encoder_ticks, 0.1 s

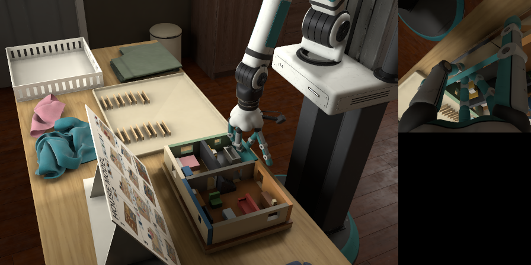R joints -20 22 138 1 21 20, 378 116 85, -2 0 -100, 100 -1 -2, 8, tips 0 -13 146, 100 -32 140, 7 9 146, -7 9 147, -89 -29 146. Torso joints 683. Base. Camera 920 954 867, -34 -73 -60, -92 40 3
1824,2295,3621,2054,2287,2272,8,0,-13,146,100,-32,140,7,9,146,-7,9,147,-89,-29,146,683,0,0,2048

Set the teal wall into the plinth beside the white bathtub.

1817,2302,3616,2033,2288,2299,0,-1,4,136,100,-32,141,3,-3,139,-4,-5,139,-90,-29,145,683,0,0,2048
